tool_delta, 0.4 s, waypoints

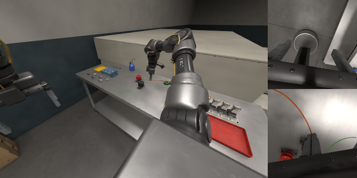R 152 417 706, 0 100 0, -18 0 -98, 1. L -312 232 176, 0 100 0, 58 0 81, 110. Camera 1396, 0 60 80, 100 0 0

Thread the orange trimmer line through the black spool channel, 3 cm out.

R493496573500499524499 L500500500
